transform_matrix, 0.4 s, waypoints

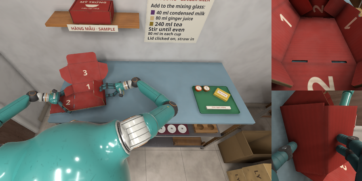R 466 -127 60, 5 96 -27, 1 27 96, 74, tips 0 -46 145, 12 45 147, -12 45 146. L 482 94 22, -5 -92 -40, -100 5 0, 126, tips 0 101 126, 12 -102 129, -12 -91 136. Base. Camera -121 -193 833, 57 -16 -80, -24 -97 2
right matrix: -0.999 0.013 0.047 0.466 0.049 0.271 0.961 -0.127 0.000 0.963 -0.271 0.060; gripper: 0.074; thumb: 0.000 -0.046 0.145; index: 0.012 0.045 0.147; middle: -0.012 0.045 0.146
left matrix: -0.023 -0.999 -0.048 0.482 -0.399 0.053 -0.915 0.094 0.917 -0.002 -0.400 0.022; gripper: 0.126; thumb: 0.000 0.101 0.126; index: 0.012 -0.102 0.129; middle: -0.012 -0.091 0.136
base: 0.000 0.000 0.000

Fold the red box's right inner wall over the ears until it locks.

right matrix: -0.999 0.008 0.039 0.465 0.040 0.257 0.966 -0.129 -0.002 0.966 -0.257 0.060; thumb: 0.000 -0.047 0.145
left matrix: -0.022 -0.999 -0.046 0.480 -0.399 0.051 -0.915 0.093 0.917 -0.002 -0.400 0.022; thumb: 0.000 0.097 0.129; index: 0.012 -0.099 0.131; middle: -0.012 -0.083 0.140
